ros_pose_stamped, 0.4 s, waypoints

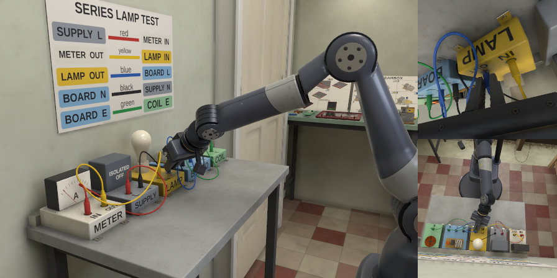R 687 28 64, 70 -25 -67, 33 94 0, 11. Base. Camera 156 805 356, 45 -86 -22, -89 -46 0
pose: {position: {x: 0.6865, y: 0.0284, z: 0.0642}, orientation: {x: 0.153, y: 0.900, z: -0.070, w: 0.402}}
gripper: {position: 0.0106}
base: {forward: 0.0000, left: 0.0000, turn_left: 0.000}

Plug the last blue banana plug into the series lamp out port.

pose: {position: {x: 0.6859, y: 0.0275, z: 0.0478}, orientation: {x: 0.153, y: 0.903, z: -0.070, w: 0.395}}
gripper: {position: 0.0000}
base: {forward: 0.0000, left: 0.0001, turn_left: 0.000}
